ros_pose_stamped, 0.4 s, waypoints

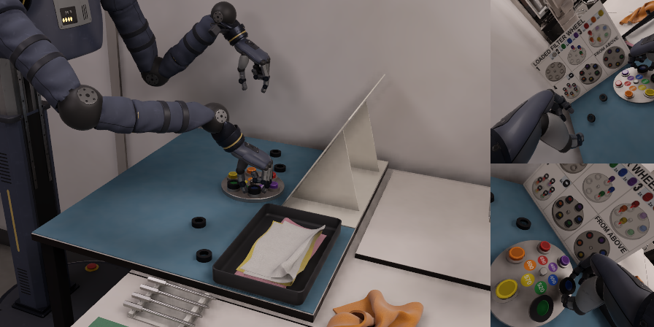R 596 54 32, 0 0 -100, 90 44 0, 20, tips 15 22 124, 15 69 125, 6 44 74, -10 41 66, -22 39 60. L 475 327 209, 0 0 -100, -100 -1 0, 27, tips 15 -18 125, 15 -76 126, 6 -43 74, -10 -40 66, -22 -39 59. Base. Camera 1059 -1116 670, -35 84 -41, 92 40 2
right_pose: {position: {x: 0.5964, y: 0.0538, z: 0.0319}, orientation: {x: 0.530, y: 0.848, z: 0.000, w: 0.001}}
right_gripper: {position: 0.0195}
right_thumb: {thumb_x: 0.0149, thumb_y: 0.0216, thumb_z: 0.1243}
right_index: {index_x: 0.0153, index_y: 0.0687, index_z: 0.1253}
right_middle: {middle_x: 0.0064, middle_y: 0.0435, middle_z: 0.0740}
right_ring: {ring_x: -0.0099, ring_y: 0.0405, ring_z: 0.0656}
right_little: {little_x: -0.0216, little_y: 0.0393, little_z: 0.0598}
left_pose: {position: {x: 0.4749, y: 0.3265, z: 0.2093}, orientation: {x: -0.712, y: 0.702, z: 0.000, w: 0.000}}
left_gripper: {position: 0.0267}
left_thumb: {thumb_x: 0.0149, thumb_y: -0.0179, thumb_z: 0.1245}
left_index: {index_x: 0.0148, index_y: -0.0759, index_z: 0.1256}
left_middle: {middle_x: 0.0059, middle_y: -0.0433, middle_z: 0.0739}
left_ring: {ring_x: -0.0099, ring_y: -0.0404, ring_z: 0.0660}
left_little: {little_x: -0.0215, little_y: -0.0387, little_z: 0.0595}
base: {forward: 0.0000, left: 0.0000, turn_left: 0.000}

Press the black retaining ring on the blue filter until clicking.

right_pose: {position: {x: 0.5967, y: 0.0539, z: 0.0318}, orientation: {x: 0.530, y: 0.848, z: 0.000, w: 0.001}}
right_gripper: {position: 0.0027}
right_thumb: {thumb_x: 0.0158, thumb_y: 0.0289, thumb_z: 0.1233}
right_index: {index_x: 0.0163, index_y: 0.0598, index_z: 0.1236}
right_middle: {middle_x: 0.0065, middle_y: 0.0435, middle_z: 0.0710}
right_ring: {ring_x: -0.0099, ring_y: 0.0405, ring_z: 0.0626}
right_little: {little_x: -0.0206, little_y: 0.0393, little_z: 0.0568}
left_pose: {position: {x: 0.4748, y: 0.3264, z: 0.2090}, orientation: {x: -0.712, y: 0.702, z: 0.000, w: 0.000}}
left_gripper: {position: 0.0266}
left_thumb: {thumb_x: 0.0150, thumb_y: -0.0182, thumb_z: 0.1244}
left_index: {index_x: 0.0147, index_y: -0.0757, index_z: 0.1256}
left_middle: {middle_x: 0.0059, middle_y: -0.0435, middle_z: 0.0742}
left_ring: {ring_x: -0.0100, ring_y: -0.0405, ring_z: 0.0651}
left_little: {little_x: -0.0212, little_y: -0.0385, little_z: 0.0595}
base: {forward: -0.0001, left: 0.0000, turn_left: 0.000}
